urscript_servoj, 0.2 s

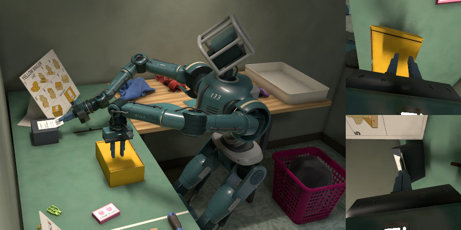R joints 95 54 -119 87 9 -32 10, 683 -353 89, 92 -5 -39, -39 2 -92, 0. L joints 105 11 -106 67 109 -84 -39, 544 42 124, 0 0 -100, 100 -4 0, 26. Torso joints 309. Base. Camera 961 1213 991, -43 -77 -48, -89 44 9
servoj([1.6568, 0.9367, -2.0723, 1.5169, 0.1505, -0.5556, 0.1735]) # right
rq_move(255) # right
servoj([1.8276, 0.1877, -1.8531, 1.1650, 1.8967, -1.4694, -0.6823]) # left
rq_move(196) # left
set_torso([0.309])
set_base([0.000, 0.000, 0.0000])

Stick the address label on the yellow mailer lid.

servoj([1.6570, 0.9351, -2.0791, 1.5169, 0.1608, -0.5523, 0.1676]) # right
rq_move(254) # right
servoj([1.8272, 0.1866, -1.8530, 1.1628, 1.8970, -1.4703, -0.6834]) # left
set_base([0.000, 0.000, 0.0003])
